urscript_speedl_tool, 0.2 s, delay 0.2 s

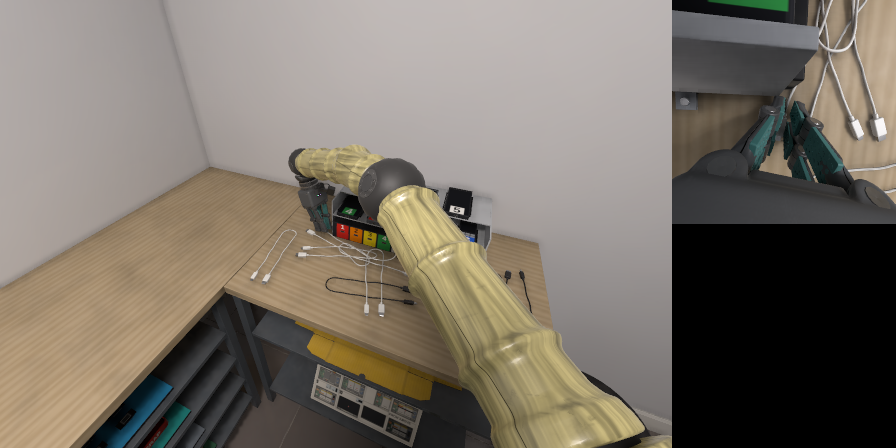R -46 623 799, 26 94 -20, -60 0 -80, 11. Base. Head 1 38. Camera 648, 0 61 79, 100 0 0

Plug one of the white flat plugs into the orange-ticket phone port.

speedl(in_tool([0.105, 0.112, -0.211, -0.11, -0.02, 0.35]), a=5)
rq_move(241)
set_base([0.000, 0.000, 0.00])
set_head([0.00, 0.00])
